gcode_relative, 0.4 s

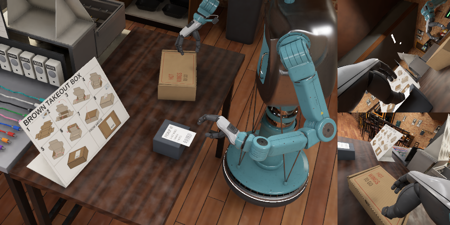R 467 -49 925, -11 27 -96, 96 29 -3, 52, tips 15 12 125, 21 80 125, 4 78 125. L 388 398 901, 78 -30 -55, -46 32 -83, 44, tips 15 -16 125, 21 -74 125, 4 -76 125. Base. Camera 467 1506 2078, 4 -71 -71, -100 -7 2

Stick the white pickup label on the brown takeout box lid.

T1 G91 G1 X21.7 Y-9.5 Z7.8 A-3.5 B2.3 C2.1 S37.6
T1 M100 (thumb) 0.0 7.0 0.1
T1 M100 (index) 0.0 -6.1 0.0
T1 M100 (middle) 0.0 -6.4 0.0
T2 G91 G1 X4.5 Y31.6 Z-37.5 A-6.5 B-2.2 C4.5 S31.3
T2 M100 (thumb) 0.5 -8.3 -1.5
T2 M100 (index) 0.0 5.4 -0.5
T2 M100 (middle) 0.0 3.2 0.0
